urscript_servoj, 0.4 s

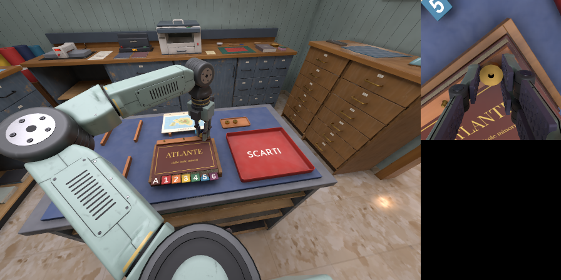R joints -52 110 80 109 67 93 -21, 671 -49 952, 0 0 -100, -61 -79 0, 24. Torso joints 618. Base. Camera 236 -13 1350, 70 -11 -71, -16 -99 0
servoj([-0.9032, 1.9253, 1.3919, 1.8967, 1.1764, 1.6225, -0.3748])
rq_move(204)
set_torso([0.618])
set_base([0.000, 0.000, 0.0000])

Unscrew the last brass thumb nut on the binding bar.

servoj([-0.9081, 1.9353, 1.3970, 1.9006, 1.1687, 1.6126, -1.3756])
rq_move(222)
